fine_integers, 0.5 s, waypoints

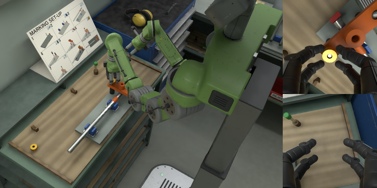R 552 -283 181, 48 -9 -87, -18 -98 0, 52, tips 19 -34 146, 18 35 147, -18 34 146, -18 -34 146. L 535 -72 136, 0 0 -100, -73 68 0, 21, tips 19 19 147, 18 -18 146, -18 -19 146, -18 19 146. Base. Camera -74 878 1315, 28 -60 -75, -86 -51 10
55185,-28326,18090,29844,-2649,7817,5230,1882,-3376,14649,1842,3455,14680,-1842,3382,14640,-1842,-3402,14647,53549,-7225,13562,12489,-28803,14,2072,1858,1852,14661,1842,-1820,14625,-1842,-1869,14643,-1842,1906,14644,0,0,0

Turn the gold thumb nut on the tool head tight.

55175,-28312,18095,29846,-2649,7816,5228,1883,-3364,14649,1842,3460,14687,-1842,3400,14622,-1842,-3409,14641,53574,-7226,13354,25193,-18664,72,2103,1884,1909,14617,1842,-1899,14603,-1842,-1964,14603,-1842,1877,14636,3,1,2
